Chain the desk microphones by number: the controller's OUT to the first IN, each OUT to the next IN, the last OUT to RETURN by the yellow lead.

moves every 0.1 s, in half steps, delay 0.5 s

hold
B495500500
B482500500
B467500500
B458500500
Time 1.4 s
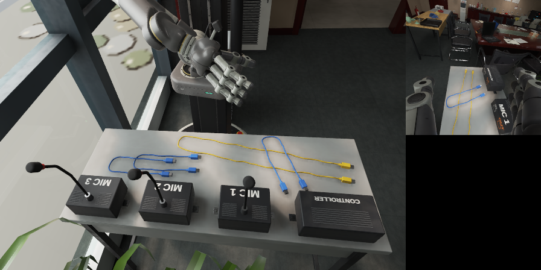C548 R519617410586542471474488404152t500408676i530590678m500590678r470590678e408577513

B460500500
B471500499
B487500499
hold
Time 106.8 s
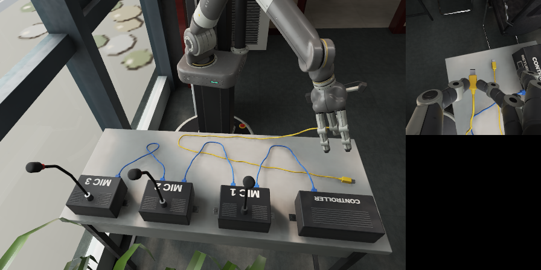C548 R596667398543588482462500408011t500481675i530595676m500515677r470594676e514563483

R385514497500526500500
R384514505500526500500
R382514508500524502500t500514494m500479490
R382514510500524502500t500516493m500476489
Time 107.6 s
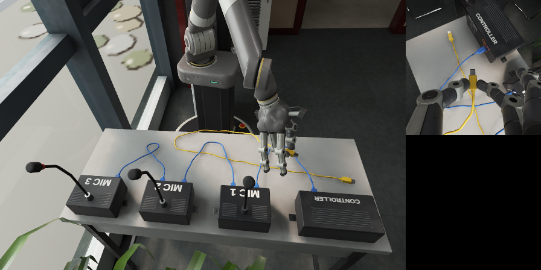C548 R550672383537588470436500423011t500481675i530594676m500516677r470594676e500559483

R385514511500524502500i500501500r500501500
R385514513500524502500t500512495
R383514514500524500500
R383512516500524500500
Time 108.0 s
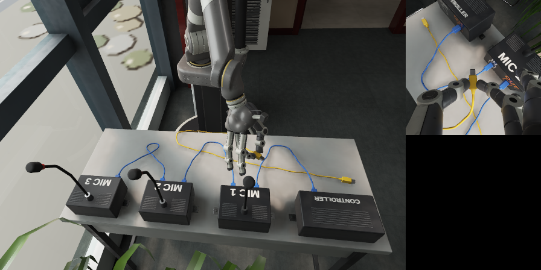C548 R524675385530588463423500436011t500481675i530594677m500516677r470593677e492556488

R383512516500524502500
R385514515502522502500t500513495m500481492
R385514515502522500500t500512495m500482492
R385514515500524500500
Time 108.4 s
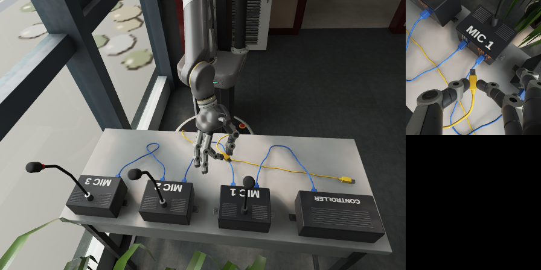C548 R495679387523588458412500453011t500481675i530594676m500516677r470594676e485554492

R385514517500522500500
R383512518500520500500
R383512518500520500500e476510481
R383512518500518500500
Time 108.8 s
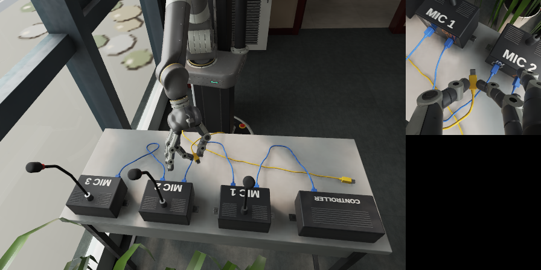C548 R472681390516588456406501467011t500481675i530594677m500516677r470594676e481554492

R385512517500518500500
R383514518500520500500
R385514519500520500500
R385514519498518500500
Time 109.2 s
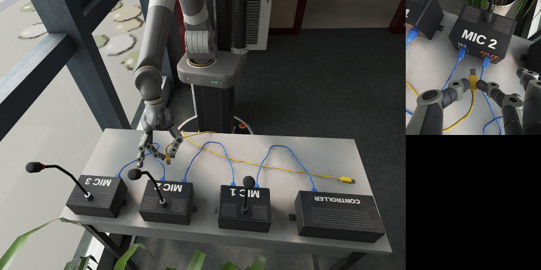C548 R443684394508588453401502485011t500481675i530594677m500516677r470594677e473555488

R386518521498518500500
R386524523500520500500t500513495
R390530521500520500500
R402534509500518500500
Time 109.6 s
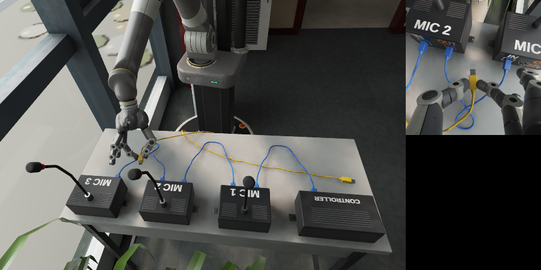C548 R417687398502588453400502499011t500481675i530594677m500516677r470594677e465559483

R434534487498514500500t500516493m500477489
R467526474498510502500t500519492m500473487
R490514481t500522490m500468484
R501502492t500525488m500464480
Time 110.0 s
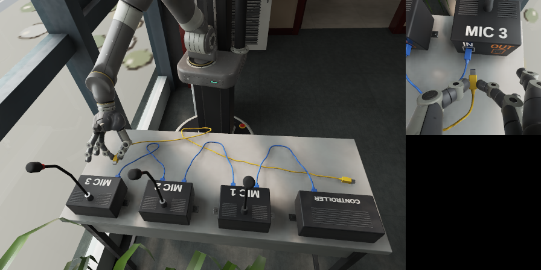C548 R395692401497588453401503511011t500481675i530594677m500516677r470594677e457563479

Rt500522490i500499500m500468483r500499500
Rt500516493i500495502m500476489r500496502
R500500500t500511495i500496501m500483493
Ri500499500r500499500
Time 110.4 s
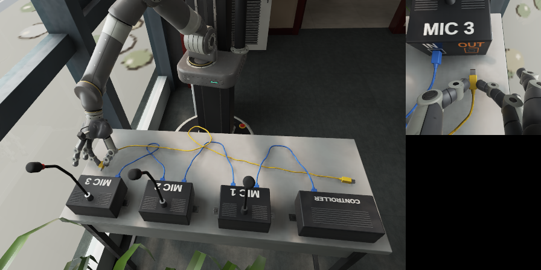C548 R382698399493588453402503520011t500482675i530594677m500515677r470594677e449571472

R501498492i500502499r500501499
R502496482502500500500
R499498474t500512495i500503499r500503499
R497500470502498500500
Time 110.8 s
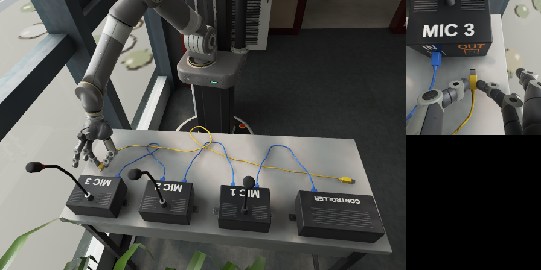C548 R382698398493588453402503521011t500482675i530592677m500515677r470592677e449571471

R495500472
R497500476500500500500
R498500482
R496498486
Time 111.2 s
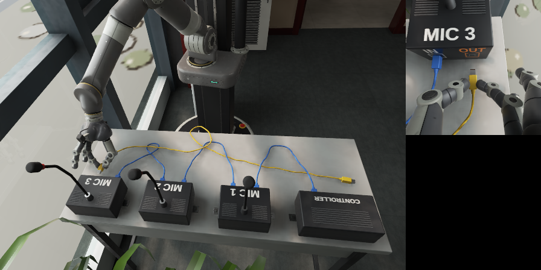C548 R382698396493588453402503521011t500481675i530592677m500515677r470592677e449572470

R497498488
R499500490
R501500490
R499500492
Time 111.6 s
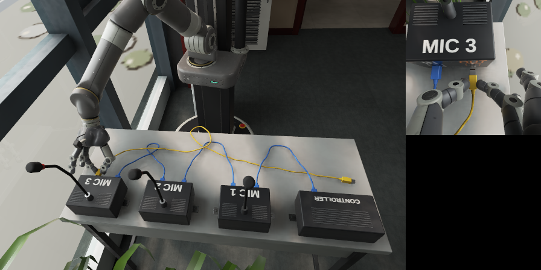C548 R382698390493588454402503520011t500481675i530594676m500515677r470594676e450574466

R499500494t500513495m500482492
Rt500516493m500477489
Rt500519492m500473487
Rt500522490m500469484
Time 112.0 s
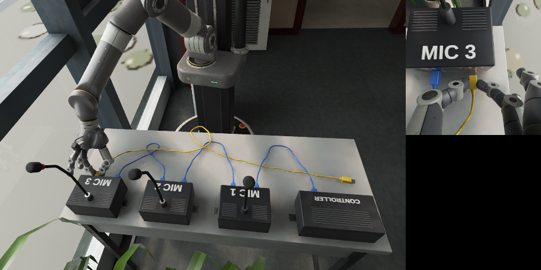C548 R381698388493588454402503520011t500481675i530594676m500515677r470594676e450576465

Rt500526487m500463479
R499500492t500528486m500460476
R499502488t500527486
R498502484
R498502482
R498504480
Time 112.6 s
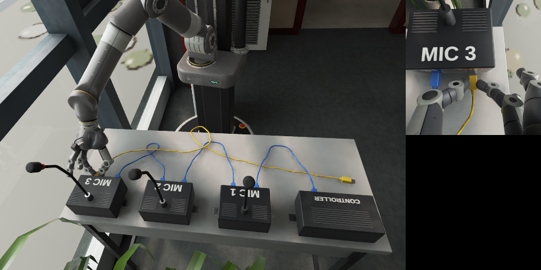C548 R381698387493588454402503520010t500482675i530594676m500515677r470594676e450576464

R497506478
R498506482
hold
R499504490
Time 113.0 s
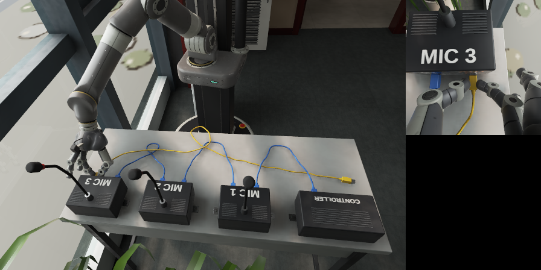C548 R381698386493588454402503520010t500482674i530594676m500515676r470594676e450577464

R500502496
R500500500
R500500504
hold
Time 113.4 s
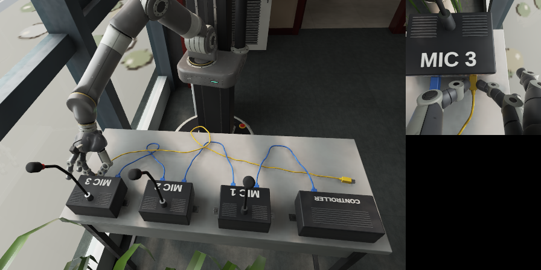C548 R381698385493589454402503520010t500482674i530594676m500515676r470594676e450578463

Rt500524489m500463480
R500500500t500526487m500460477
Rm500460476
Rt500524489i500499500m500464480r500499500
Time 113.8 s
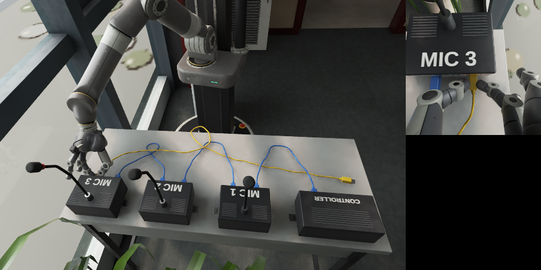C548 R381698385493588454402503520010t500482674i530594676m500515676r470594676e450577463

Rt500519492i500496502m500471485r500496502
Rt500513495i500495502m500479491r500495502
Rt500506498i500499501m500490497r500499501
Rt500500499i500503499m500499500r500503499
Rt500499500m500501500
Rt500498499m500502499
Rt500497499m500503499
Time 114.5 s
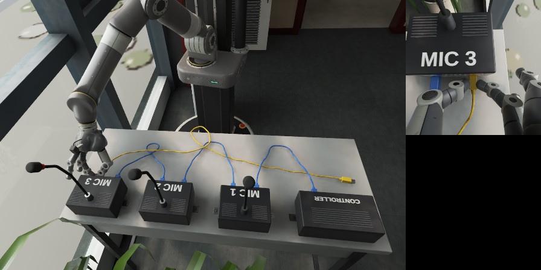C548 R381698385493588454402503520010t500482675i530592677m500515677r470592677e450577463

Rt500495500i500512494m500506500r500512494
Rt500495501i500517491m500506501r500520488
Ri500517490r500522486
R500498500i500516489r500516489
Ri500515489r500511492
R507486505i500511491r500508494
